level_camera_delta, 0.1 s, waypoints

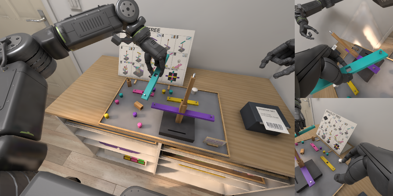R 344 194 285, -49 87 -9, -18 0 98, 20, tips 13 16 105, 13 62 105, 5 36 62, -9 34 56, -18 33 50. L 33 262 362, 12 99 -7, -85 14 51, 11, tips 14 -22 105, 13 -54 105, 5 -38 53, -8 -36 47, -18 -35 43. Base. Camera 493, 0 74 67, 100 0 0

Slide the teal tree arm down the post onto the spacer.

R500500500500501500500t500500500i500500500m500500499r500501499l500500500 L544447464485489513489t501493498i501507498m500500501r500501501l501501501 B500500500
